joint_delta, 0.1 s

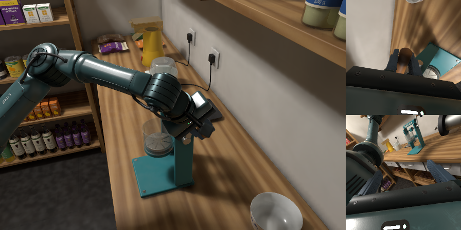R joints 14 41 -2 138 -62 64 -20, 290 -82 1139, -4 100 -7, 96 2 -29, 110. L joints -26 132 20 75 -87 75 -34, 513 577 1200, 25 56 -79, -57 -57 -59, 24. Torso joints 403. Camera 679 97 1625, -38 71 -60, 88 47 -1

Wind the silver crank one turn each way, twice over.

R504499496497499500501500 L392511518395513432465477
